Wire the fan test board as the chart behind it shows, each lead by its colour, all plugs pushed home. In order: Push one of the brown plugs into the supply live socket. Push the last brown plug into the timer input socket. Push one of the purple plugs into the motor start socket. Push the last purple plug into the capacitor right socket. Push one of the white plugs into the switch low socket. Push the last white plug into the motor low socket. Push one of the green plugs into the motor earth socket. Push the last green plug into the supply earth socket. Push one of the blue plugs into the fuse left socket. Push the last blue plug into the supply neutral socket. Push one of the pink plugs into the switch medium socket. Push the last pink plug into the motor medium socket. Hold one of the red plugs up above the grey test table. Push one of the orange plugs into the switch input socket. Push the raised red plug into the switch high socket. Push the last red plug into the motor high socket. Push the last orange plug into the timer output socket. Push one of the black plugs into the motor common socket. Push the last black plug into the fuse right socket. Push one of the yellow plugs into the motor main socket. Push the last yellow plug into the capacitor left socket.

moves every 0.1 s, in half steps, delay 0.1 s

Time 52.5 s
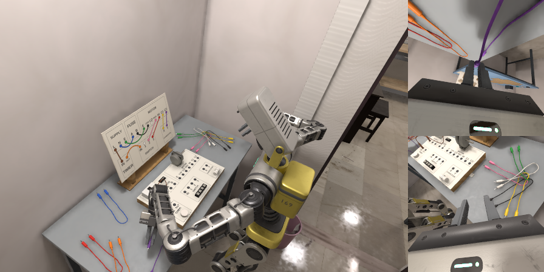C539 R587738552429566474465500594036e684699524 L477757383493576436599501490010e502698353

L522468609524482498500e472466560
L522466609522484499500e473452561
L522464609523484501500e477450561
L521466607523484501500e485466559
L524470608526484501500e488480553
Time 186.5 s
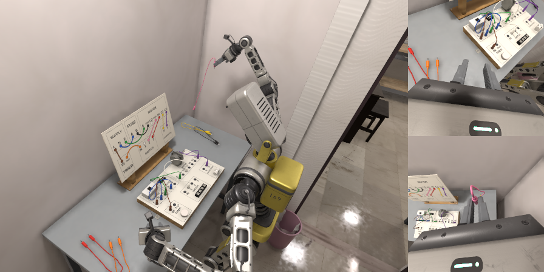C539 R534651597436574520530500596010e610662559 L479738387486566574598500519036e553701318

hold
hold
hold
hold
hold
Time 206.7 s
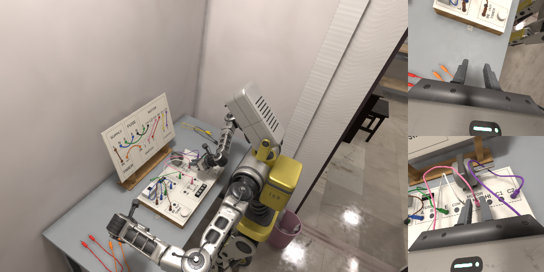C539 R514761502433562541553500585018e569710547 L469743384524586545590497457036e520689327

Le482380526
Le469366538
R500490500500498500517 L489488522493516504500e453362551
R503468498500496500500 L476496527485536506500e429384565
R504444495500494500500 L463504532476556511500e405400583
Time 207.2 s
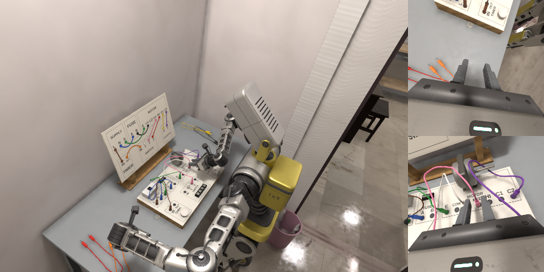C539 R514760502433562540552500586035e569709548 L470744378522586547592497462036e523680326

R504432503500490500500 L450514537469578515500e385414601
R501428513499486498500 L438524541464598518500e372422620
R489436541499480498500 L430532544460614522500
R476454571499474498500 L424542545459624525500
R487472587499472498500 L422546546463626528500
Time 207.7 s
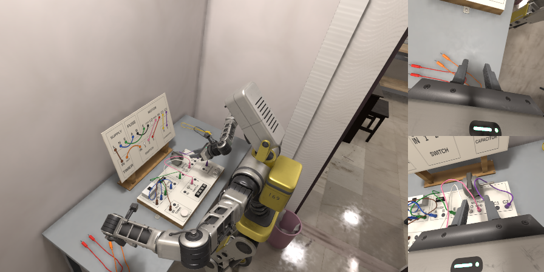C539 R513742507429563531540500592035e582696558 L462742374523594524577497436036e511666338

R519486588500472500500 L425546538467620530500
R546494582500472500500 L435536518476598532500
R559496577499472498500 L445516496488570532500
R569496569501472497500 L450508489495560532500
R576498565501472497500 L449512494497560531500e508504486
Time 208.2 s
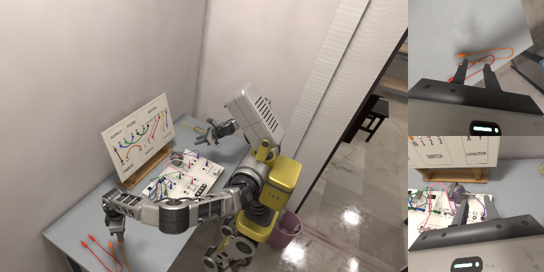C539 R521739529424564512515500599035e625690562 L446750379501599490506490401036e501664350

R577500560499474498500 L453512499501556530500e511506482
R573498553500478500500 L458508498503550526500e512514477
R569498546500478500500 L463506500504546523500
R572498542502478499500 L466508501505540520500
R576498542502478499500e573508443 L470506501504536519500
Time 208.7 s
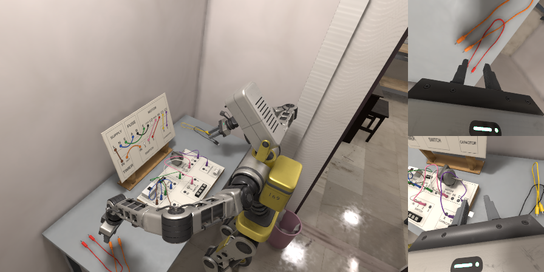C539 R541739543424565495494500600035e656690549 L434752379473596497462487409036e503668345

R584498543501476497500e566518442 L474504503504532516500
R595498543499474498500 L481504504504524511500e511536475
R602498539500474500500 L488502500502514508500e511534478
R600498531500476500500 L496502497e507522487
R581498526500480500500 L498500501e503506496
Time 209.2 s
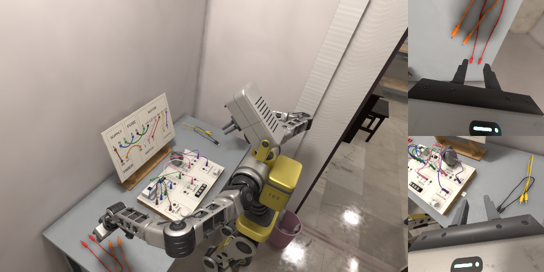C539 R568738555427565479472500596035e671696533 L429753379463593507444484419036e506675340

R550500520501484497500
R523500512501490497500
hold
R501502502
hold
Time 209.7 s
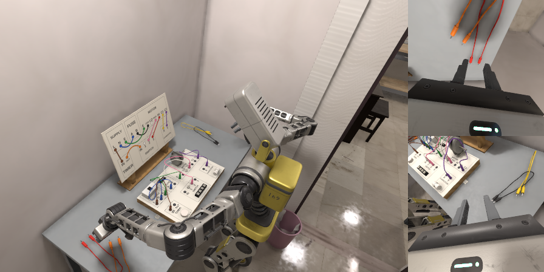C539 R575738558429566474465500594035e672697531 L429753379463593507444484418036e506675340

hold
hold
B501500500
B509500500
B523500500
B536500500
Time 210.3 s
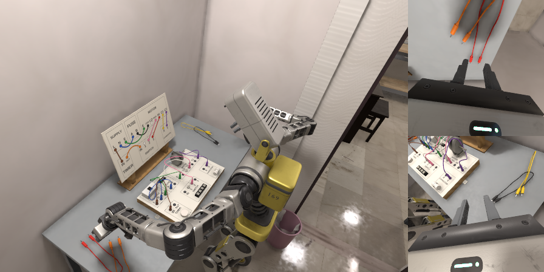C539 R572738560429566474465499594035e669697533 L426753381463593507445484418036e502675342

B540500500
B532500500
B516500500
hold
hold
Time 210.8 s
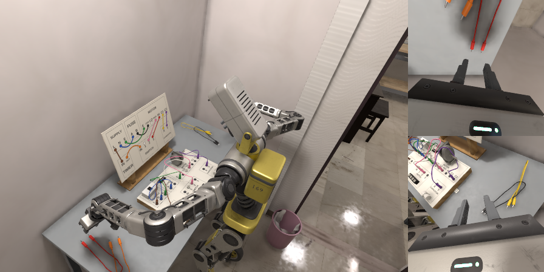C539 R560738567430566473465500594035e657697539 L414753387463593507444484418036e491675348

hold
hold
hold
hold
L500514500500500500477
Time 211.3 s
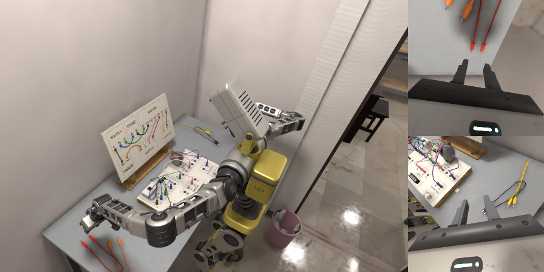C539 R561738567430566474465500594035e658697539 L414753387463593507444484418036e491675348

L500532500
L502550499
L502562499
L501568497
L499568498
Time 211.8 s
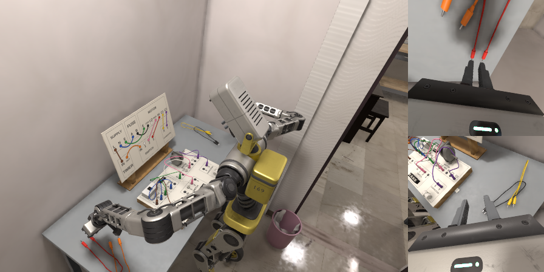C539 R560738567430566474465500594035e658697539 L415767387463593507444484418013e487676352

L502562499e476510527
L502552499500502500500e475506530
L502538499e481504524
L500524500e490502515
L500512500
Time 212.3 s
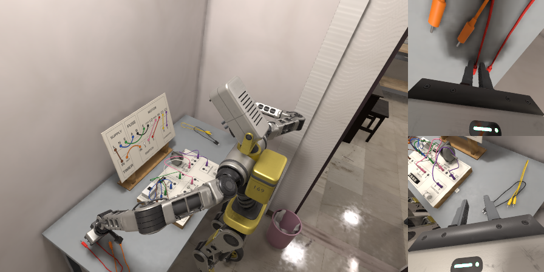C539 R560738567430566474465500594035e658697539 L415779387464593507444484419013e481678359

hold
hold
L499504498500500500488
hold
hold
hold
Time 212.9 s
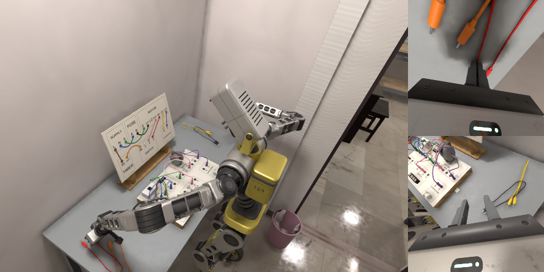C539 R561738567430566474465500594035e658697539 L415779387463593507444484419002e481678359

hold
hold
L500494500
L505484504
L517476518503500498500
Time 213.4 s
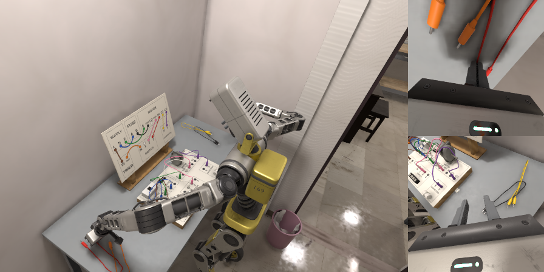C539 R560738567430566474465500594035e658697539 L415778387463593507444484419002e482678358

L533474534507500496500
L553482553509500492500
L565494567513500490500
L566504568513500490500
L558512559511500491500
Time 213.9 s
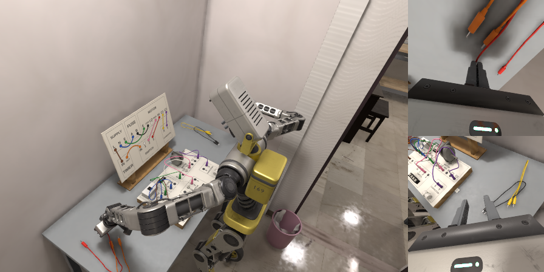C539 R560738567430566474465500594035e658697539 L427774399468594515443494418002e484674356

L540520542508500493500
L522524522505500497500
L509518509
L502510503502500499520
hold
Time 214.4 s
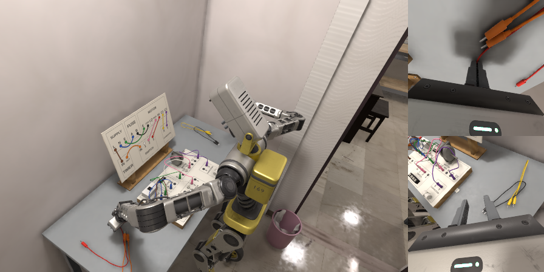C539 R560738567430566474465500594035e658697539 L434779407472594520443500418010e482675358

hold
hold
L499500498501500502514
L497496502505500509500
L493490504513500518500
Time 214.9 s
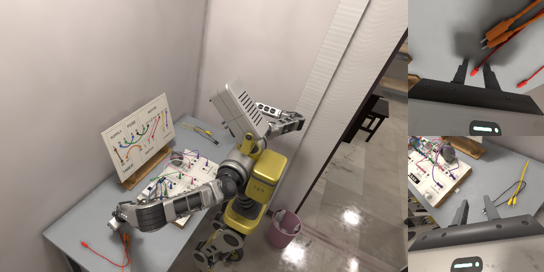C539 R560738567430566474465500594035e658697539 L434779407471594520443500418036e483676357

L489484509520500528500
L487480510525500536500
L487482510524500535500
L488482507518500529500
L490482506516500525500
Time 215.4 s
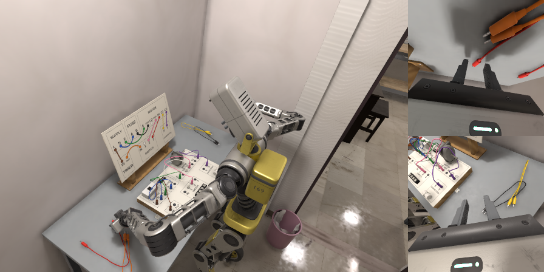C539 R560738566430566474465500594035e658697539 L431774409448577536443501418036e494688343

L490484503515500523500
L493486504514500522500
L496490505512500516500
hold
L498498501
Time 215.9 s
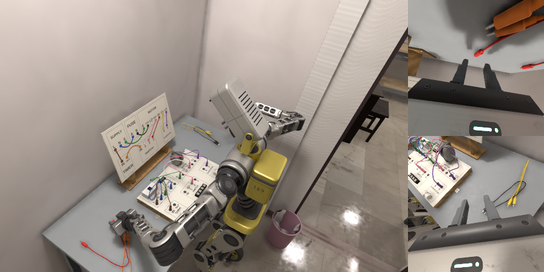C539 R560738567430566474465500594035e658697539 L429771410436562544444500417036e496689342

hold
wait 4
L502498499
hold
hold
hold
